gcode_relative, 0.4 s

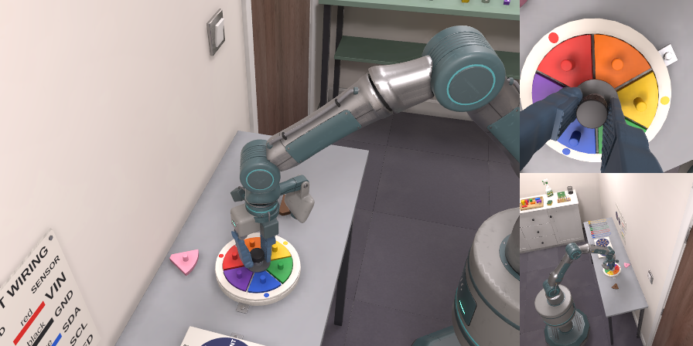R 624 104 46, 1 0 -100, -82 -58 -1, 28. Camera 466 822 910, 16 -74 -65, -98 -18 -4

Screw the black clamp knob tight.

G91 G1 X-0.3 Y12.6 Z0.6 A0.5 B0.1 C-51.5 S0.0
